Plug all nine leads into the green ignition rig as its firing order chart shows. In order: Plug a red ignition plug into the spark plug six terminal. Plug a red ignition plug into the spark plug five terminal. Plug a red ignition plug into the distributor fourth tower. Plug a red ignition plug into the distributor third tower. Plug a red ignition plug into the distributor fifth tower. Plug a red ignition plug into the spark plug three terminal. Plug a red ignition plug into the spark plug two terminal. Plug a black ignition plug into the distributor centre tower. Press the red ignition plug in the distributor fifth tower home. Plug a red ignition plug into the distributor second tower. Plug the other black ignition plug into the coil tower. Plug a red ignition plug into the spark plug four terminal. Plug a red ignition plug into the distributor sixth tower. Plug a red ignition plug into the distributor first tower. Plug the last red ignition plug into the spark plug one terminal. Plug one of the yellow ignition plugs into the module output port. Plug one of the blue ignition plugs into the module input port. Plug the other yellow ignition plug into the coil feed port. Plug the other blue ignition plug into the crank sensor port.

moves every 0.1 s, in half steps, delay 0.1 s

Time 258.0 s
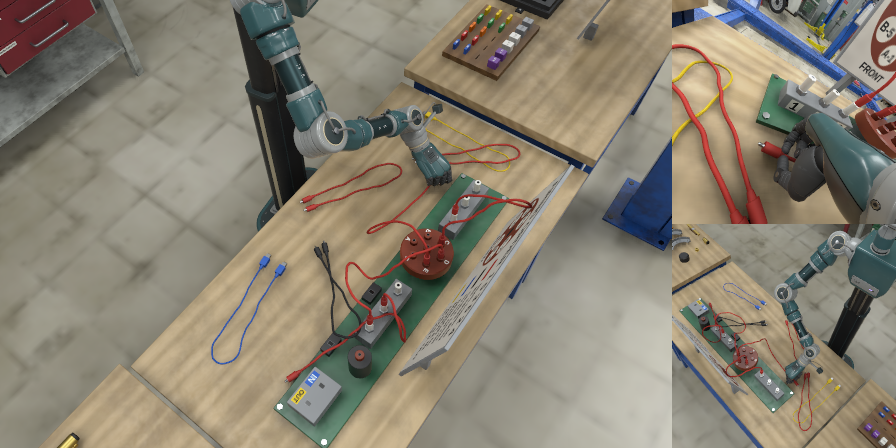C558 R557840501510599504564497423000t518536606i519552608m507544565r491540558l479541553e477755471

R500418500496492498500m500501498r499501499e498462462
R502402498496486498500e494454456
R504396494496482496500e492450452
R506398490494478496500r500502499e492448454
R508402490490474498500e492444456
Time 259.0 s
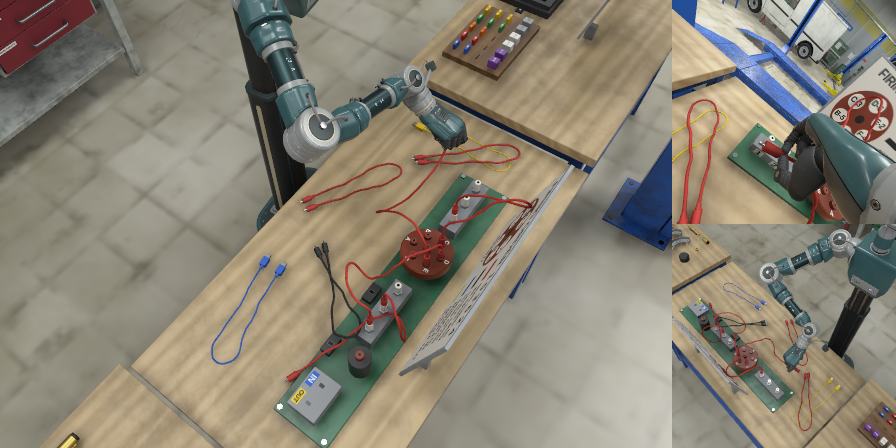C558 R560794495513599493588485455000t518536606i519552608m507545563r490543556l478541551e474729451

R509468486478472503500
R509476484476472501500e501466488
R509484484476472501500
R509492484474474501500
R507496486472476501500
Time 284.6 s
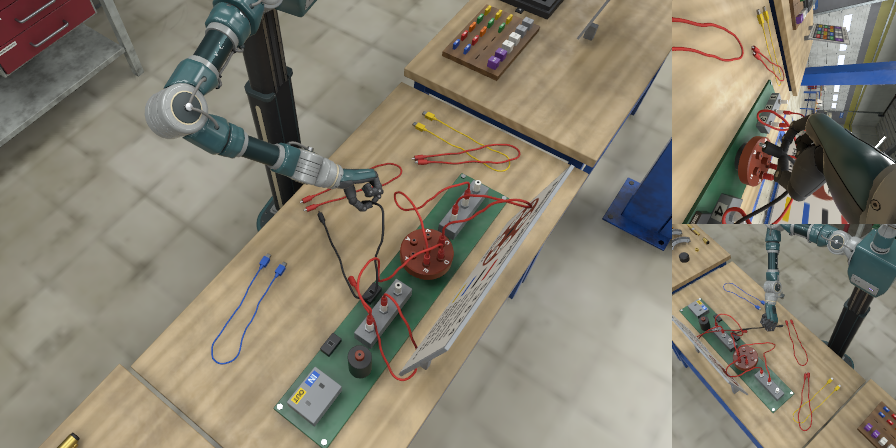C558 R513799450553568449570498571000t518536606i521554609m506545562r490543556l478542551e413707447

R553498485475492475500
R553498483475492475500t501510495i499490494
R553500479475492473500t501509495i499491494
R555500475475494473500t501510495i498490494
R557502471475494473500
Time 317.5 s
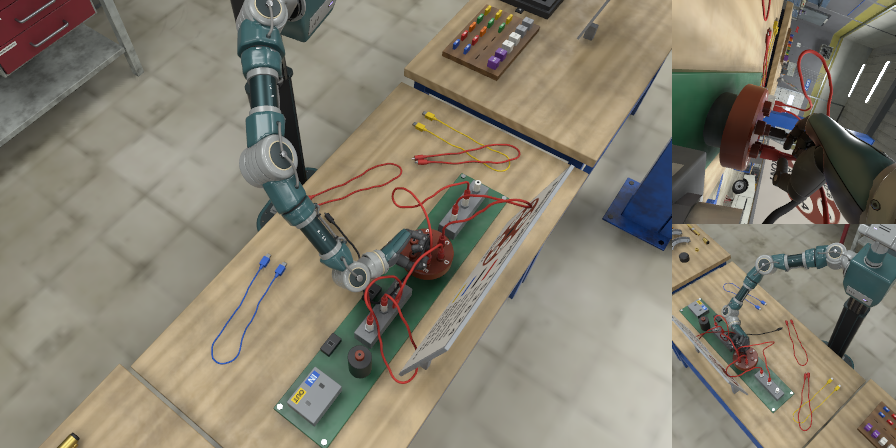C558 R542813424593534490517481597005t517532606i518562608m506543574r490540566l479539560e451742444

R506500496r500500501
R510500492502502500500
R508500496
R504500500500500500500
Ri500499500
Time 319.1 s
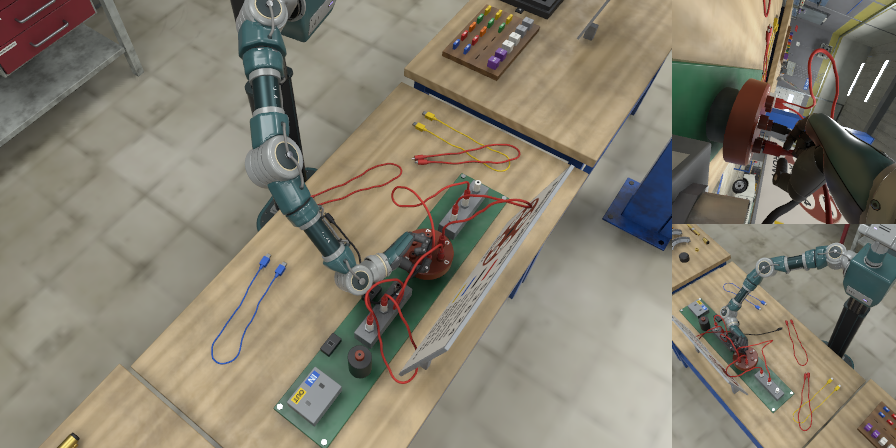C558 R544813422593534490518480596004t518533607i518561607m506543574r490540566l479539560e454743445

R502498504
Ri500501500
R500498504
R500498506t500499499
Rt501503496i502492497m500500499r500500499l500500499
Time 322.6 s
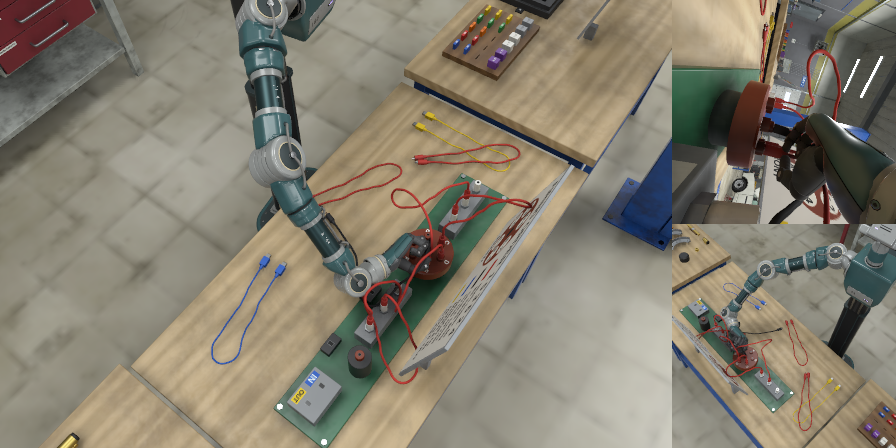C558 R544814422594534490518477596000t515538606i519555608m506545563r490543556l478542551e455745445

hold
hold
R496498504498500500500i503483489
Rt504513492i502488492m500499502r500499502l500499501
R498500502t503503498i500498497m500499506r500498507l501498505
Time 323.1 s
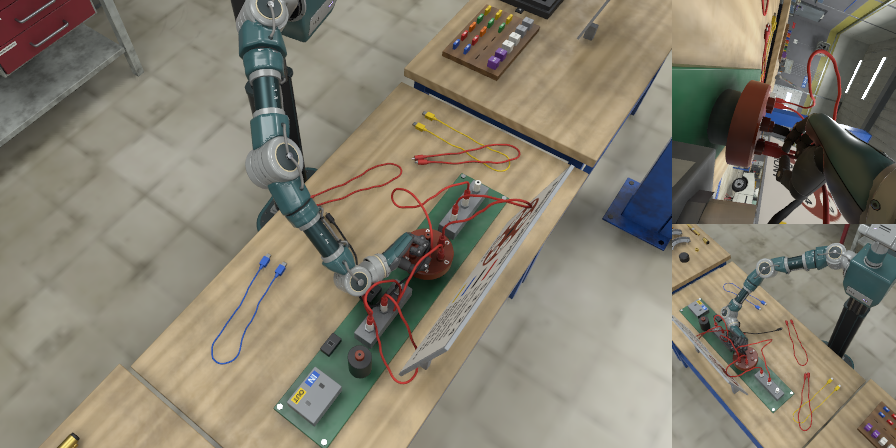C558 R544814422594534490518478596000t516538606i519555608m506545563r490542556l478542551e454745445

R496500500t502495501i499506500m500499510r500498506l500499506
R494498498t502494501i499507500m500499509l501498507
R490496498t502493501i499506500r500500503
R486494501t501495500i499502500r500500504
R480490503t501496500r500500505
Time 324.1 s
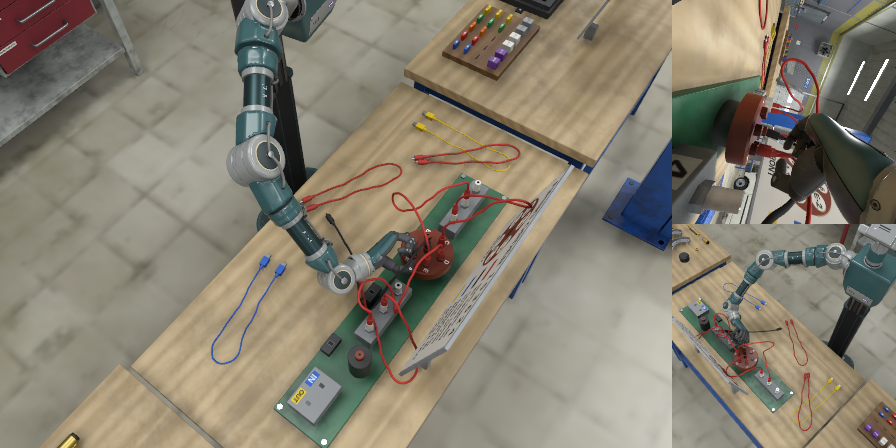C558 R532811422593535487521481596007t518531606i518562608m506543574r490540568l479539559e440738443

R447494557492528504500t499500500e406454502
R445496565494522510500e416456508
R441498565497512516500t499501500
R440500551499504522500
R440500535501500528500
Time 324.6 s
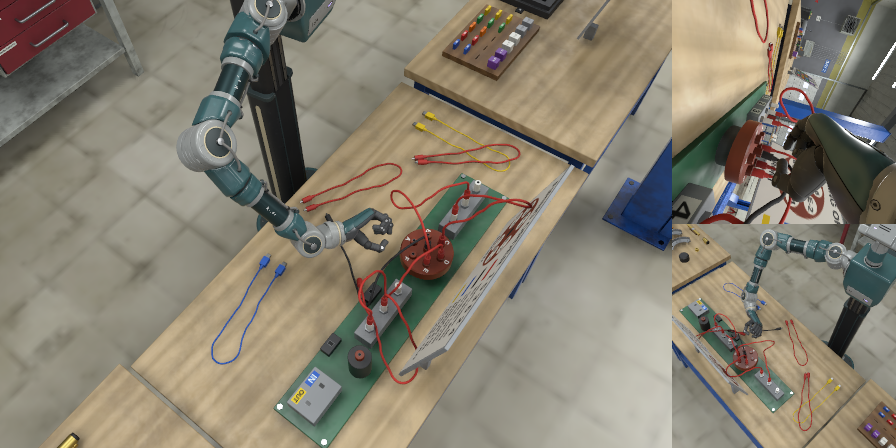C558 R516811436585544470538490592006t517532606i518562607m506543574r490540567l479539559e419726445

R439500519504498534500t500501500
R438502511508498536500
R442502503510498534500
R448504498510496532500
R454506494510496532500
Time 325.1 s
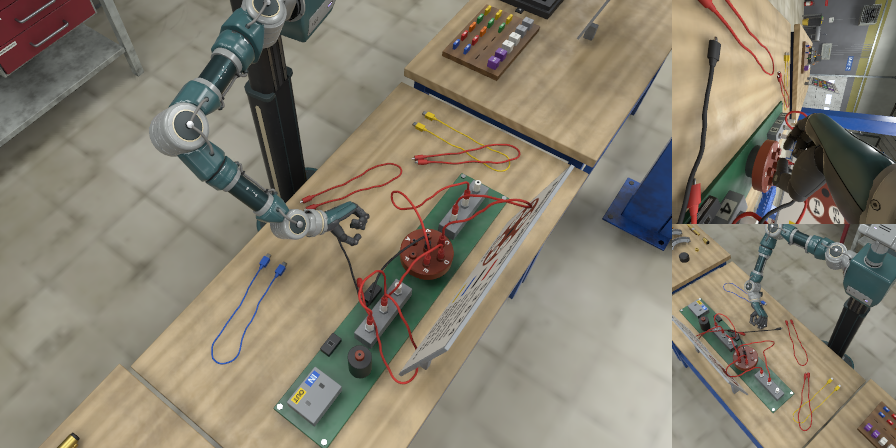C558 R500812438568569475538496593005t517532606i518562608m506543574r490540567l479539559e408718449

R458508492512498531500
R461508490511496529500
R465510488509496530500
R471510485509496530500
R475510487510494532500
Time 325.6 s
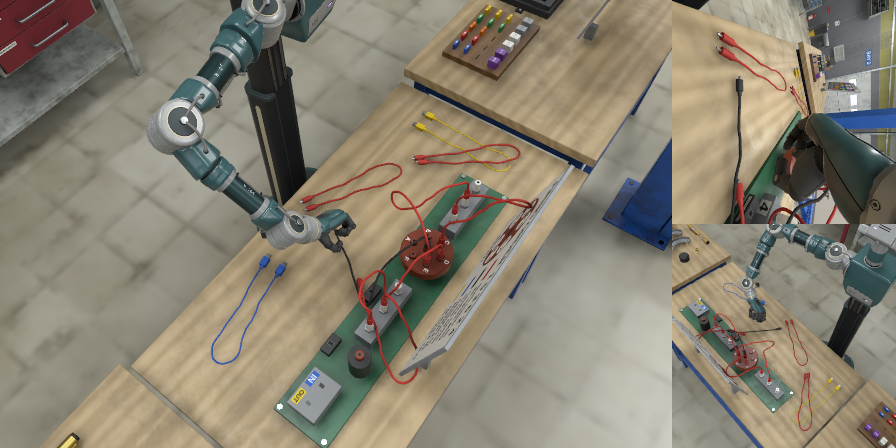C558 R489816434547587485535498594005t517532606i518562608m506543574r490540567l479539559e408718449

R477512485510492532500
R479512483509492530500
R483512485507494528500
R487510489505494524500
R490506490505494520500
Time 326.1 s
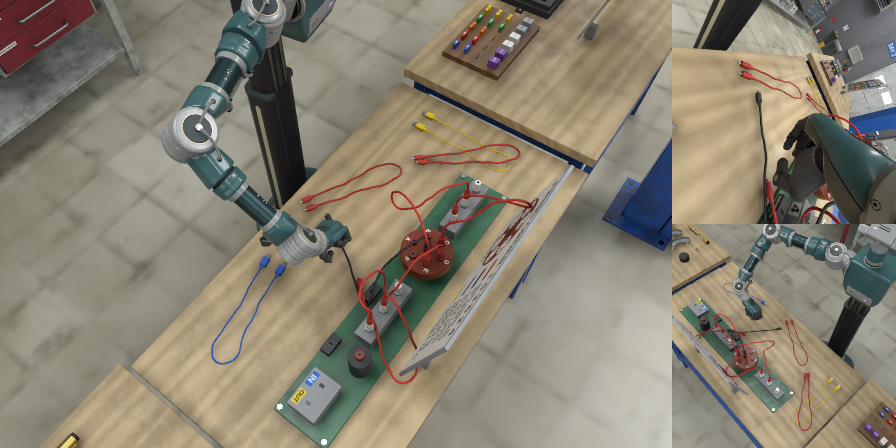C558 R483820430523597494529499596005t517532606i518562608m506543574r490540567l479539559e416721445

R492504494505496516500
R494504496502496510500
R496504498500498506500
R496502500500498504500
hold
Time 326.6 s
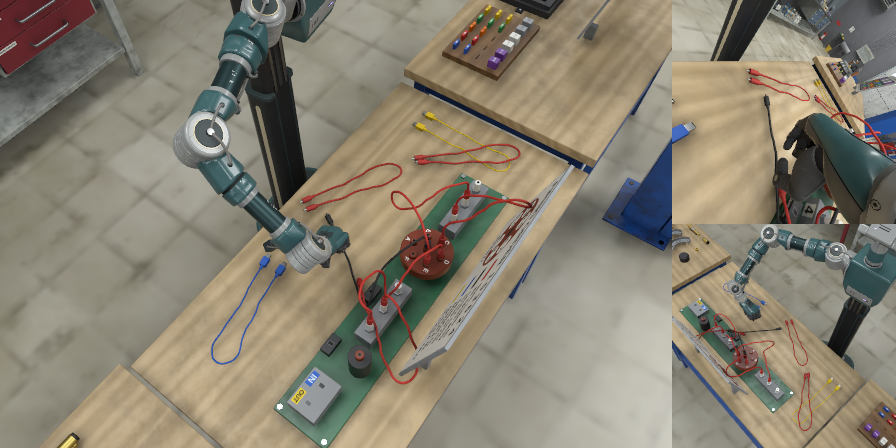C558 R481821428514599497527499596005t517532606i518562608m506543574r490540567l479539559e420723444

hold
R498498502502508498500
R494496502504518496500
R490496500506526492500
R490494500508530490500
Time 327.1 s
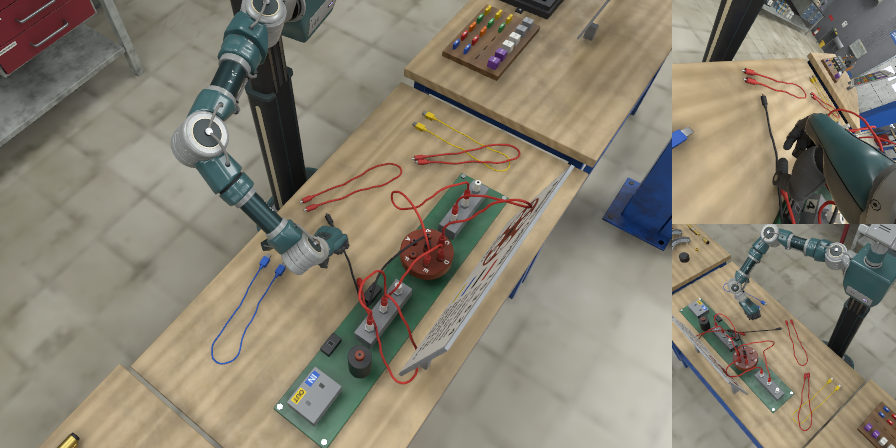C558 R480821428517599498537495593005t517532606i518562608m506543574r490540567l479539559e418722445

R490496498506530492500
R492496500504526492500
R494496500504522492500
R494496500504522492500
R494498500504520492500
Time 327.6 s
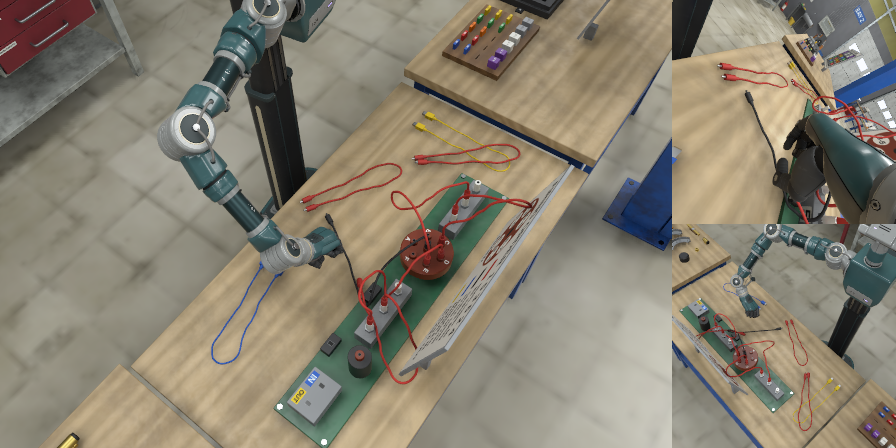C558 R478820427524597498558488581005t517532606i518562608m506543574r490540567l479539559e412720447

R494498500504520492500
R494498498502520494500
R494498500502520494500
R496498500502526490500
R496500496501532488500
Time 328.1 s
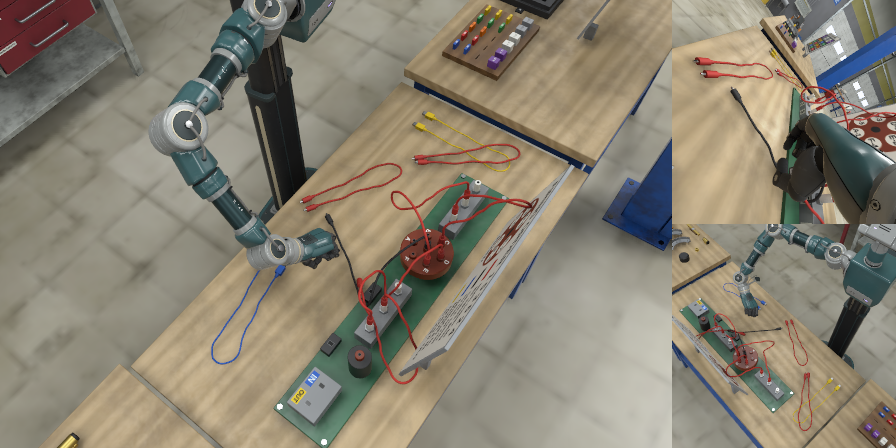C558 R477820426529596496570482569005t517532606i518562608m506543574r490540567l479539559e409719449

R496502494501532488500
R502504494501528488500
R506506494502526490500
R510508492500524492500
R514512489498520492500
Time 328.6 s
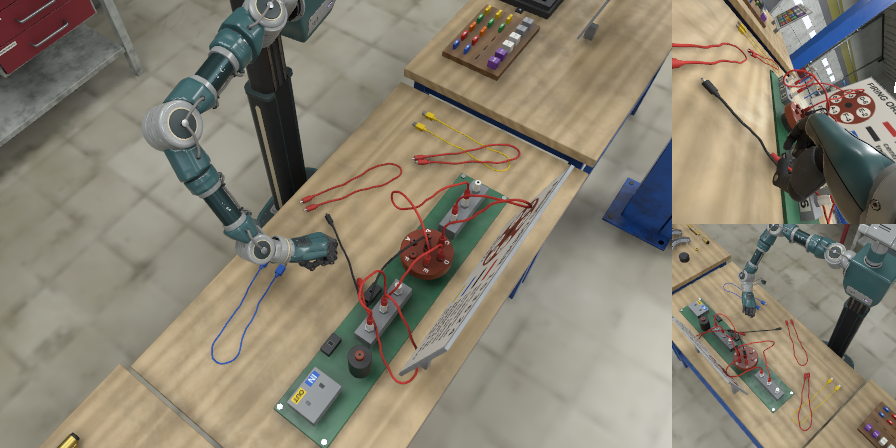C558 R478821424536593489584473547005t517532606i518562608m506543574r490540567l479539559e406718450

R520516489500516494500
R525518487500512496500
R533522484498510496500
R539526484498506496500
R543528482500504498500e551530482
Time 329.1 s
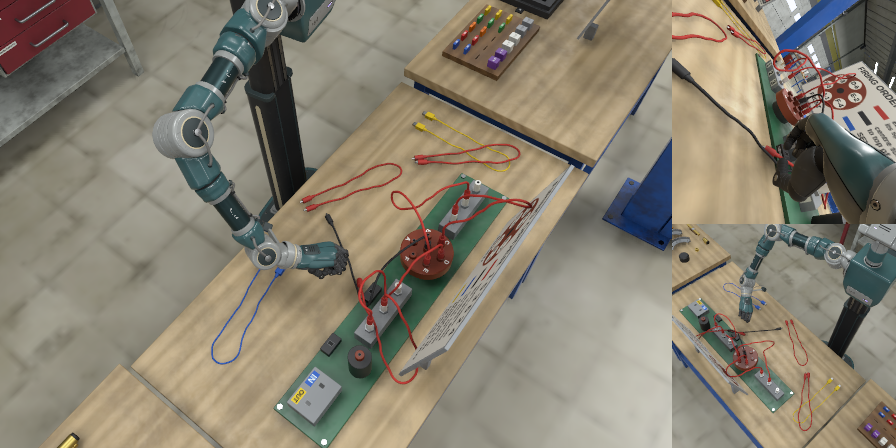C558 R486828419539591483588469536005t517532606i518562608m506543574r490540567l479539559e413723447

R543528482
R541524484
R530520491
R524514493498500500500
R516510495
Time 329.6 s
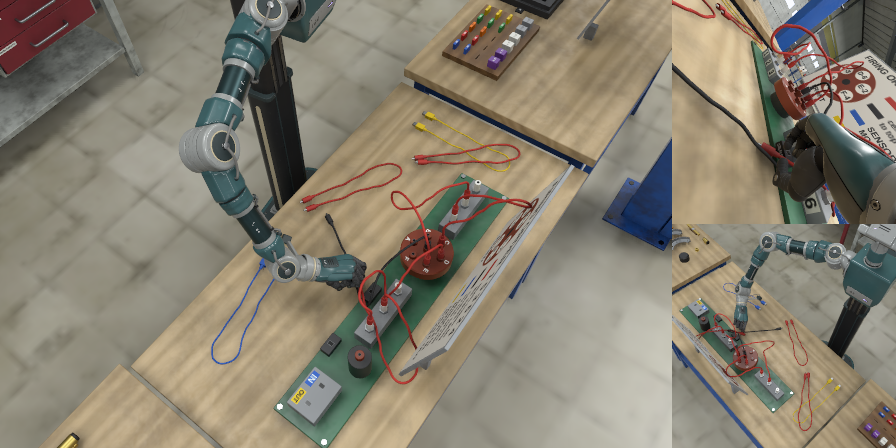C558 R496834415539591483588468536005t517532606i518562608m506543574r490540567l479539559e424730444

R510506498
R506502500
hold
R500498502
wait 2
R502502502
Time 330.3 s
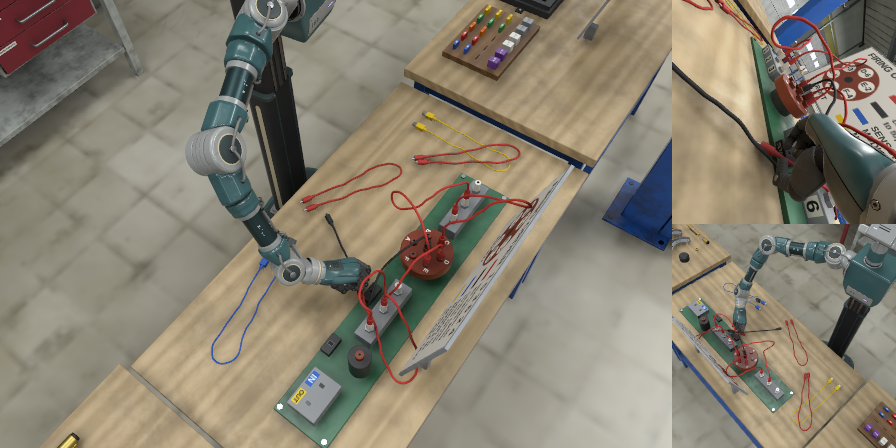C558 R498836414539590483588469536005t517532606i518562608m506543574r490540567l479539559e426731444

R504506502
R506510502
R506514500
R506514500
R504512502
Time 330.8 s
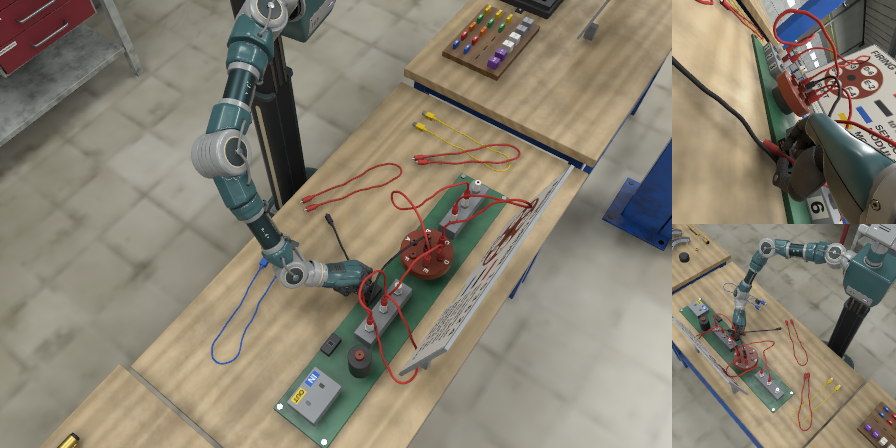C558 R499839413539591483588469536005t517532606i518562607m506543574r490540567l479539559e429734444

R504506502
R502502502
R500500502
hold
hold
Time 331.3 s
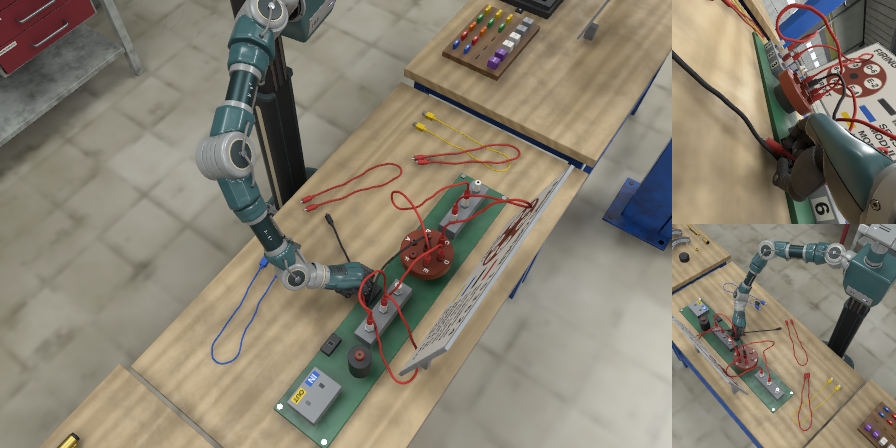C558 R500840413539590483588469536005t517533606i518562607m506543574r490540567l479539559e430735444

Rt500502500i500498500
R498500504t500504500i500495500
hold
R500498504t500503500i500495500
Ri500501500
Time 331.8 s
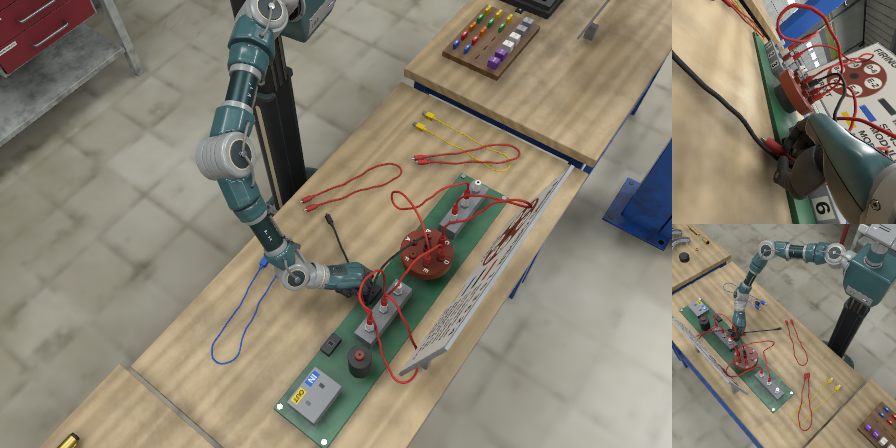C558 R500840413539590483588469536000t517536606i518557608m507543574r490540567l479539559e430736444

hold
Rt501501498i501496498r500500499
Rt501507496i502489495m500500497r500500497l500501498
Rt502512492i503485491l501500497
Rt501511494i502488493m500500497r500500497l501500497
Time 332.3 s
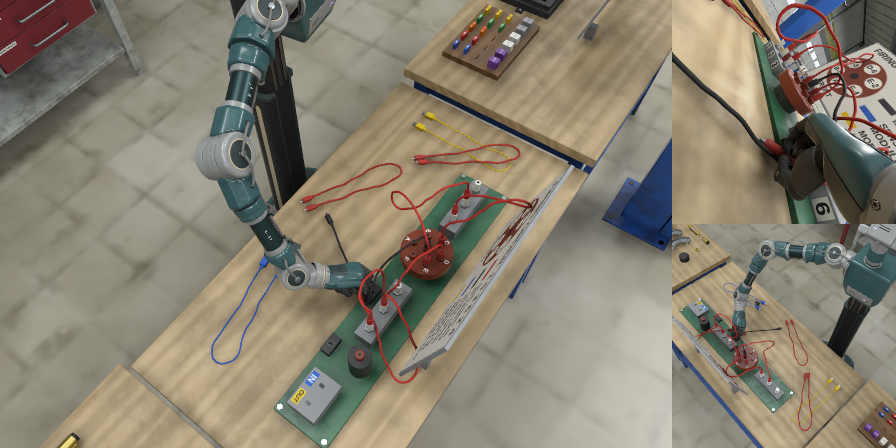C558 R500840413539590483588469536000t518537605i519555607m507543572r490540564l479539557e430736444

Ri502488494m500500497r500500497l501501498
Rt501512494i502488493m500500497r500500497l501500498
Ri501487492m500500497r500500497l500500498
R498496504t502514492i502486491m500500497r500500497l500500498
R495488512m500500497l500500498
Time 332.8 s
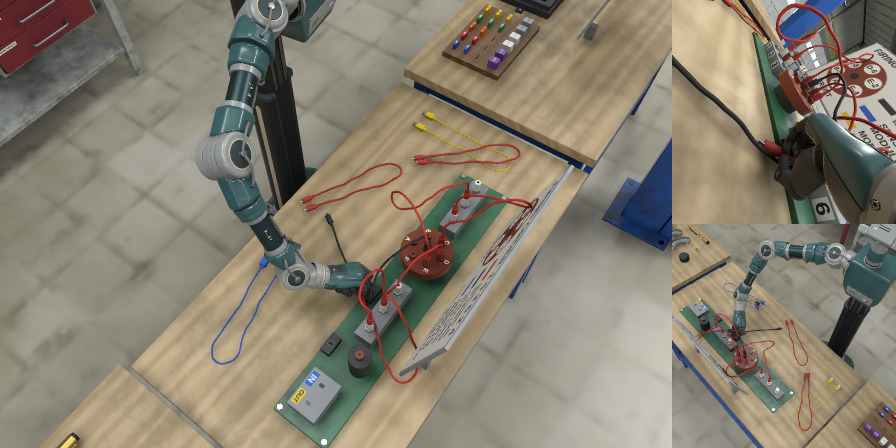C558 R500840413539590483588469536000t517537606i519554607m507543568r490540561l479539554e430736444

R489478519t502515492m500500497r500501497l500501498
R487474523t502515491i503485491m500500497
R487474523m500501498r500501498l500501499
R489474523t502516490i503485490r500501499l500501499
R489474521t502517490i503484489m500501499r500501499
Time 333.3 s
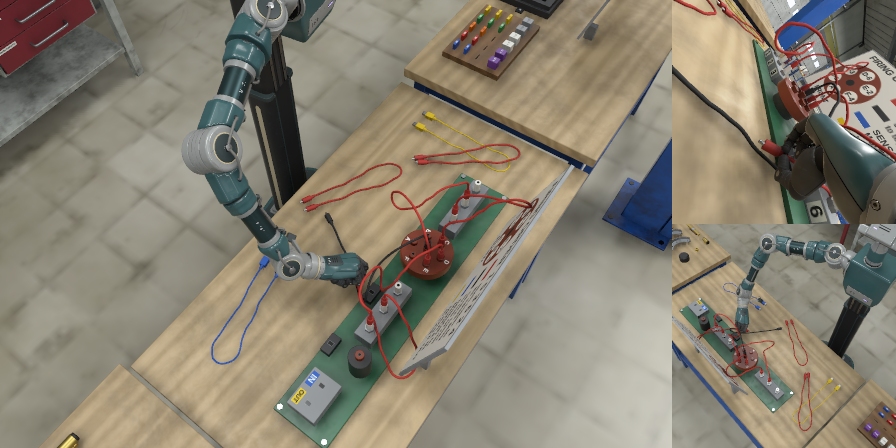C558 R497834418539590483588469536000t517537606i519554608m507544563r490541557l478541552e422729444

R491472514m500501499l500501499
R494468508500500498500i503483489r499501499
R496456508498500494500t502518489i503483488
R494442510495500488500r500501499
R497424518489500480500
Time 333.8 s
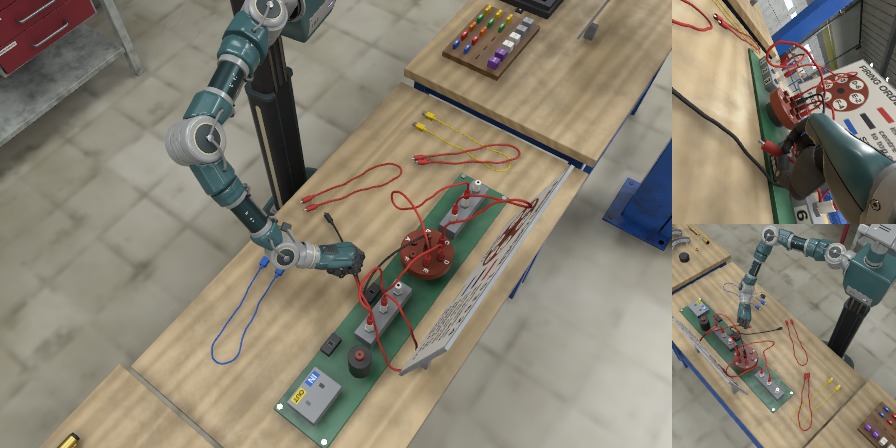C558 R495825420542589482587467536000t517537606i519553608m507545563r490542556l478542551e416725446

R503414526483498475500
R511422529479498473500
R520434533477498473500
R530452535473498475500
R538468534471498475500
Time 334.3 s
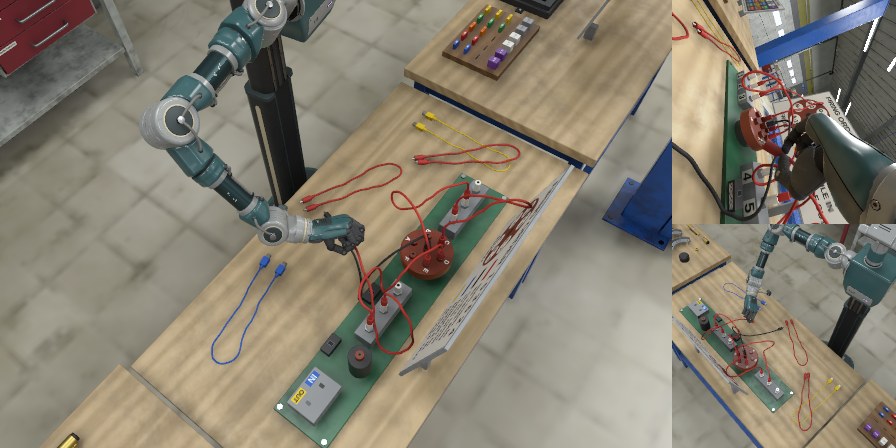C558 R500804427562571466577455546000t517537606i519553608m507545563r490543556l478542551e404716451

R546484534469498477500
R550494534467498480500
R556498535465498484500
R560498533465498486500
R561498529463496488500
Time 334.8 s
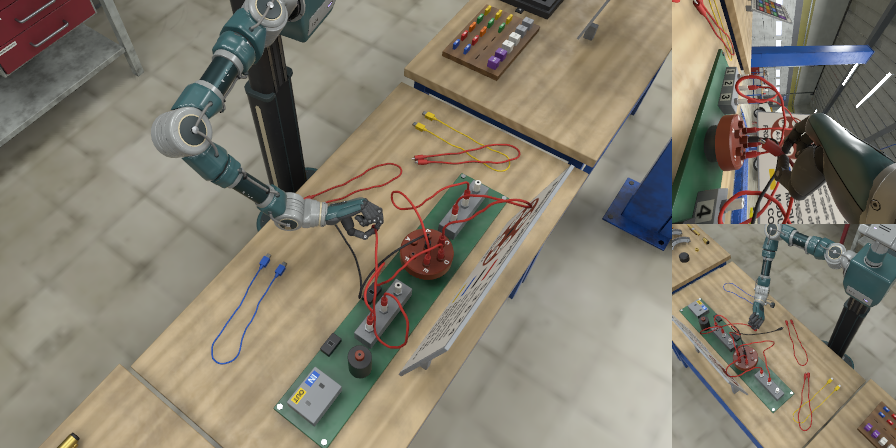C558 R515801435573546450568458560000t517537606i519553608m507545563r490543556l478542551e412722447

R563500527463494490500e555528481
R565500523462494492500e557528483
R569498521462496494500
R567504521462496498500
R565506517462496500500
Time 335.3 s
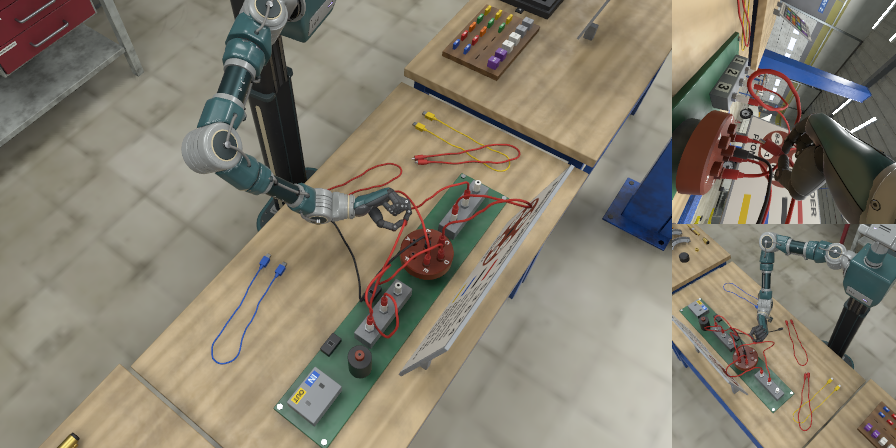C558 R531801440578524442563474573000t517537606i519554608m507545563r490543556l478542551e424729444

R557510511468498504500
R548512506474498507500
R534512504480498507500
R522512503486500507500
R512510501492500506500
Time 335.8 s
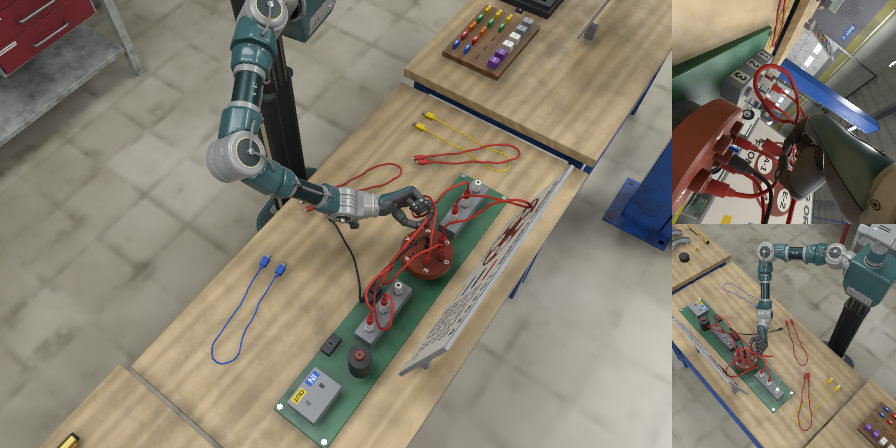C558 R544804441579512439561496579000t517537606i519554608m507545563r490543556l478542551e435735443

R506506500496500504500
R502502502498500502500
R500502504
hold
hold
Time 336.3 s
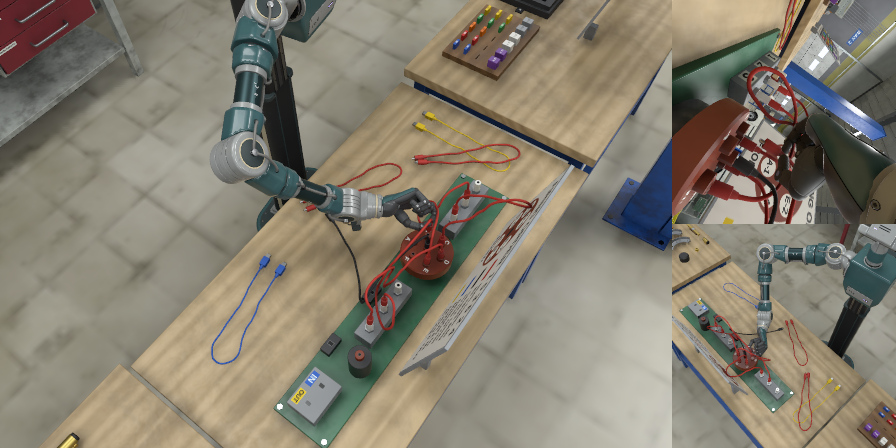C558 R545805441578512439562499579000t517537606i519554608m507545563r490543556l478542551e437736443

hold
R498510508492500496500
R498522510488500493500
R498524508490500494500
R500516504
R500512504
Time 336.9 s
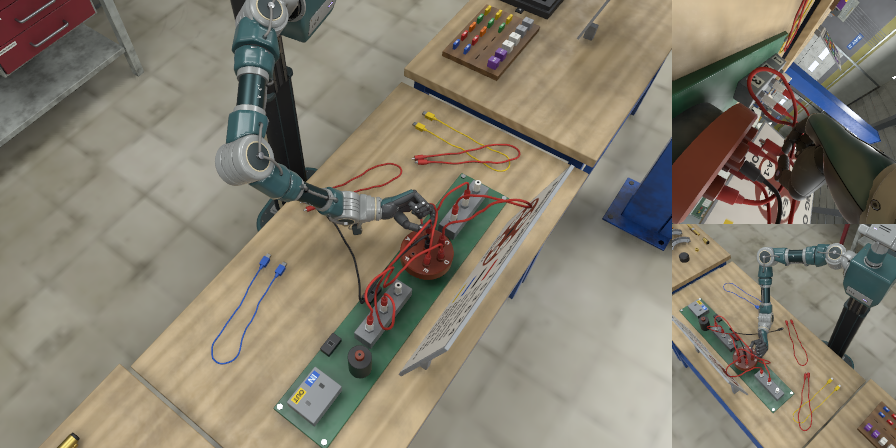C558 R545809442579506438562502579000t517537606i519554608m507545563r490543556l478542551e439740443

R500508504
R498508504
R498508502
hold
hold
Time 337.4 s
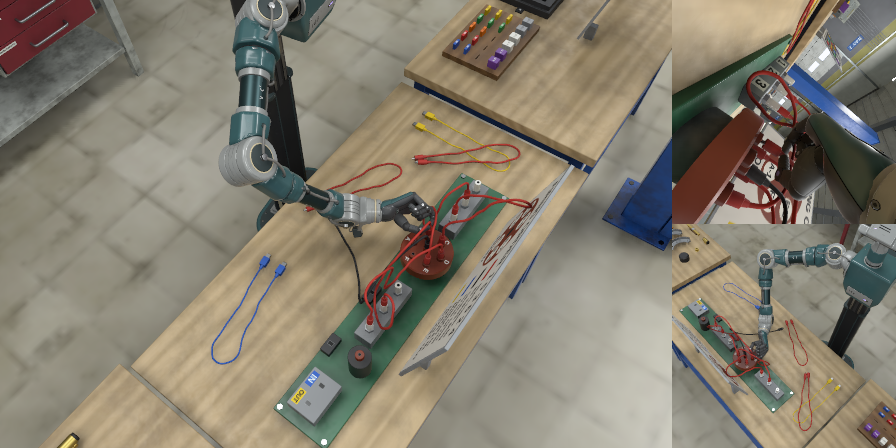C558 R546811442579505438562502579000t517537606i519554608m507545563r490543556l478542551e441742444

R498504504
hold
hold
R496508502502500500500
R494512502504500498500
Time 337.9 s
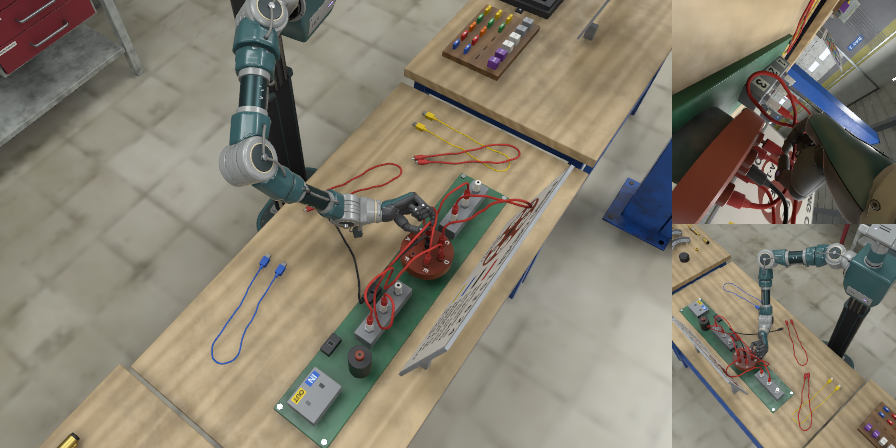C558 R546811442579505438562501579000t517537606i519554608m507545563r490543556l478542551e441742444

R494518502506500498500
R494522500504500498500
R494524500504500500500e514510503
R494526502504500500500
R494520500
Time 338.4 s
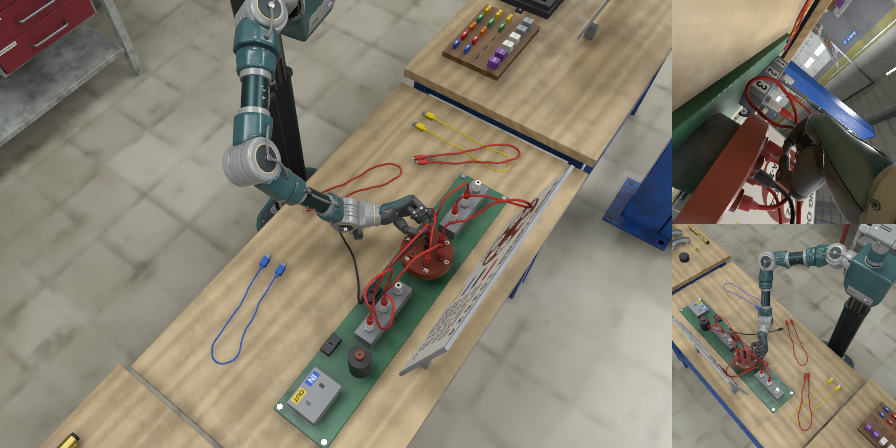C558 R545813441579505439562496579000t516538606i519554608m507545563r490543556l478542551e443743445

R494520500
hold
hold
R496510502498500506500
R498504502494500508500
R498498502
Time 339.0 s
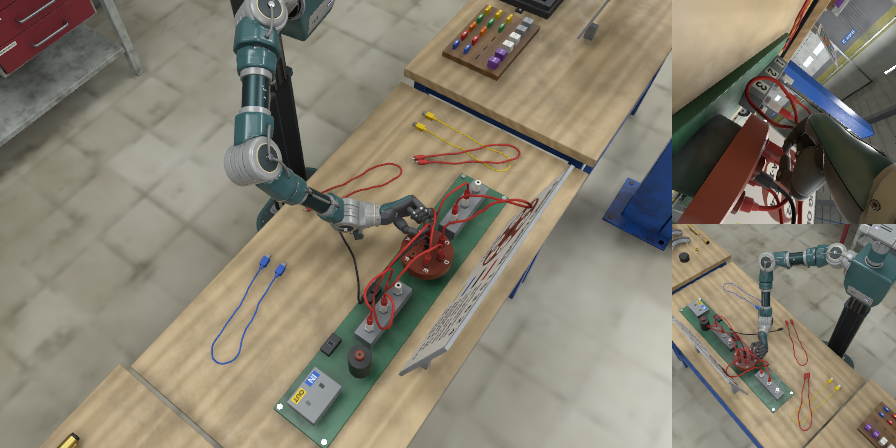C558 R545813442579506439562497579000t515538606i519554608m507545563r490543556l478542551e442743444

R498496502496500502500
R498496502
hold
hold
R498498502t504516490i503485489m500500501r500500501l500500501
R498500502t503506496i501495495m500499505r500499504l501499503
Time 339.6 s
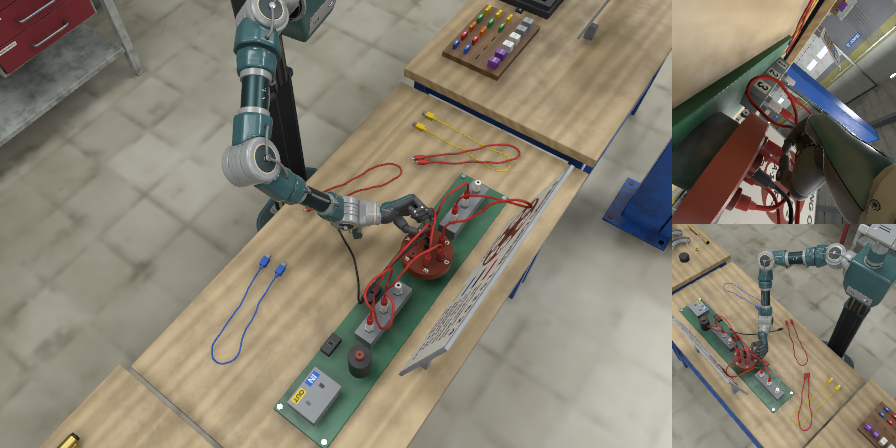C558 R545813442579506439562500579000t516538606i519554608m507545563r490543556l478542551e442742444

Rt502495500i499508499m500501507r500498508l501498507
Rt501492500i498512500m500499509r500499506l500498504
R494496504t501490500i498512500r500499503
R490490508t500493501i499509500r500500502l500500502
R483482513t500497501i499505500m500500502
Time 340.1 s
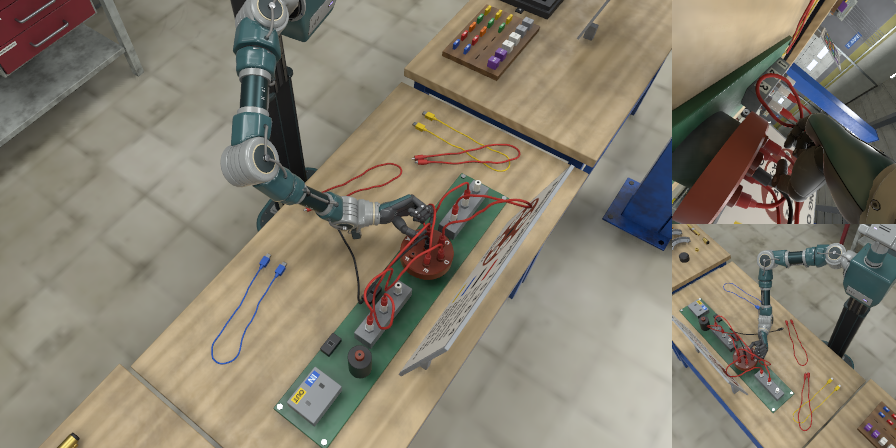C558 R544812442579506439562500579012t517528606i517567607m507544573r490541563l478540556e441742444

R475476513r500500502
R479472513506500494500l500500502
R485470513511500485500i500499500r500499501
R483468517521500483500i500498500
R475464521529500487500i500497500l501499500
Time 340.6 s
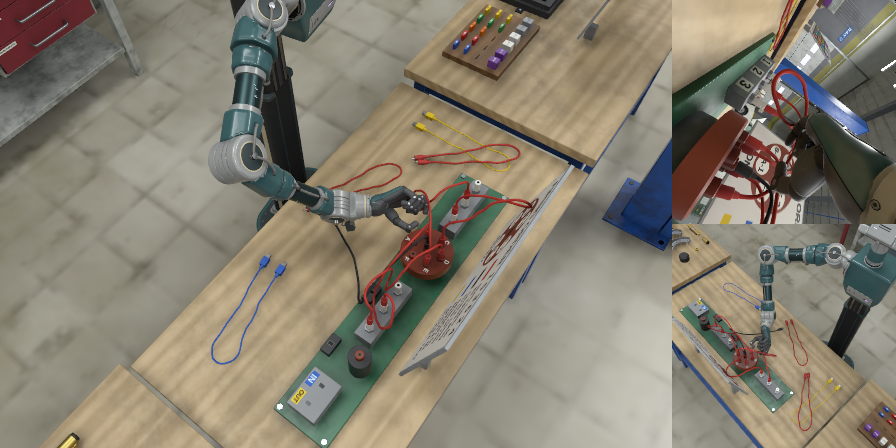C558 R539806445579504439561491578014t517527607i517569607m507544574r490540566l478540559e436739444

R471464525532498492500
R469466525532494500500i500498500
R469466525530492509500
R471466525529490515500
R471468525525490519500
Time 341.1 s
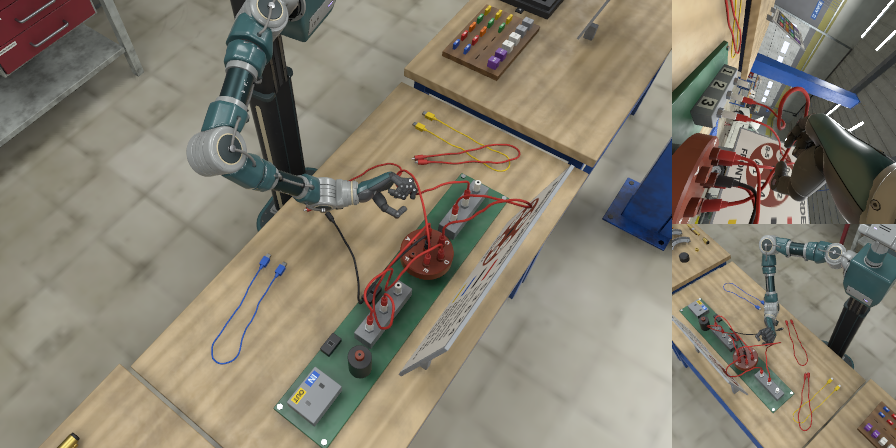C558 R531797451581525447558467574012t517528607i517565608m507544574r490540566l479539559e423730444

R473470525521488523500
R475472523517488529500
R477476521513490531500
R477478521508490532500i500501500
R479480523504492534500
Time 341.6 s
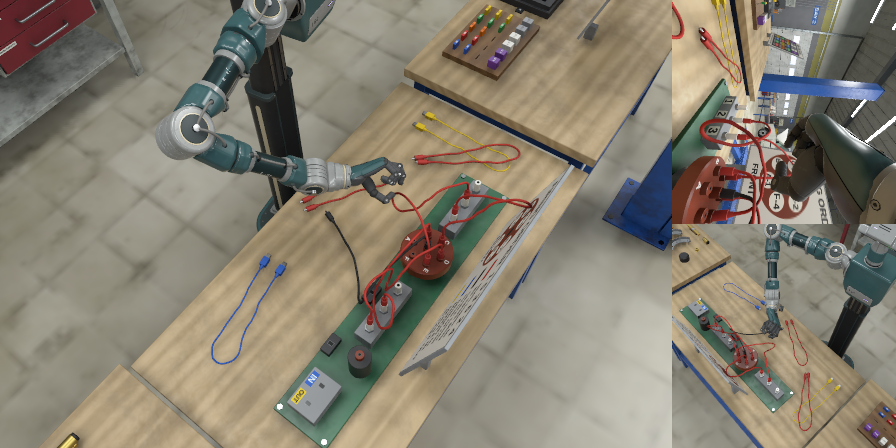C558 R524791457576550459559471575012t517528607i517565608m507544574r490540566l479539559e412721447

R481484521498494534500
R485488519494496532500
R489492515491498528500
R495496512489498525500
R498500510489500517500
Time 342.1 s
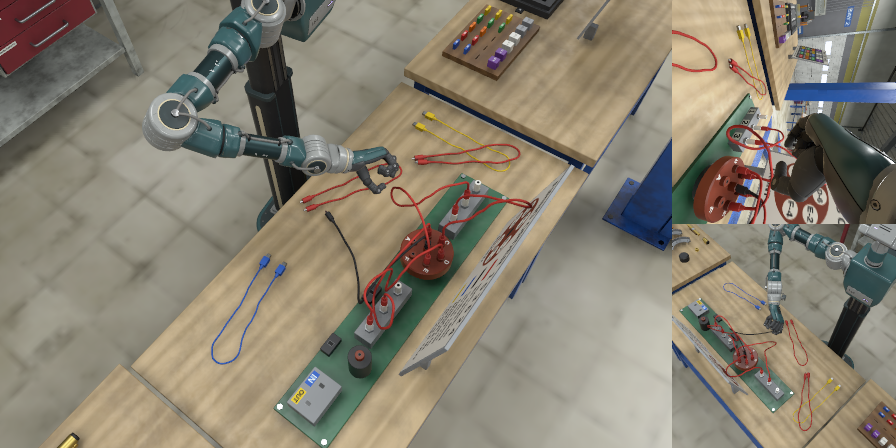C558 R519788460561569460561492578013t517528607i517566608m507544574r490540566l479539559e405716451

R500500508492500510500
hold
hold
hold
hold
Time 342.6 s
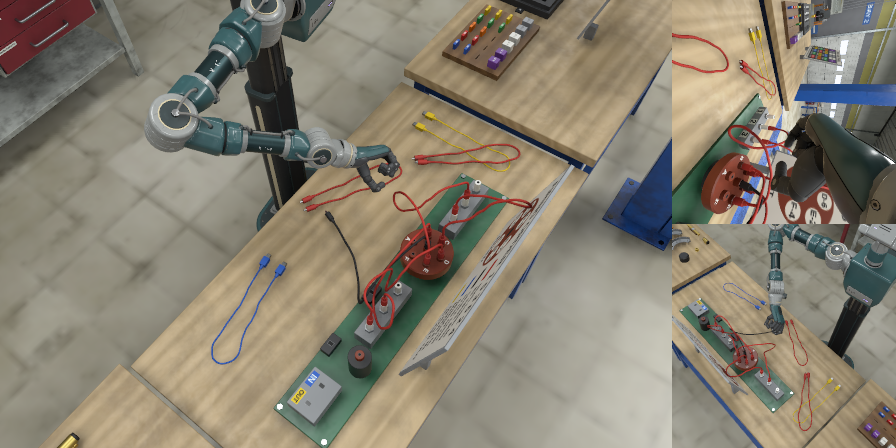C558 R519788460556571457561500579013t517528607i517566608m507544574r490540566l479539559e406716450

hold
R502502508
R502504510
hold
hold
